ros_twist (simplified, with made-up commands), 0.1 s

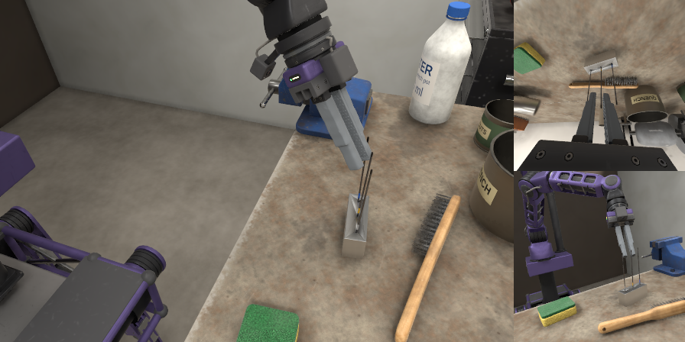R 699 183 146, 53 -19 -83, 35 94 1, 12. Camera 735 -230 479, -29 69 -66, 93 36 -4

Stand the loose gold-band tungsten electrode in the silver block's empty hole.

twist: {linear: {x: -0.014, y: -0.002, z: 0.020}, angular: {x: 0.00, y: 0.00, z: 0.00}}
gripper: {position: 0.012}
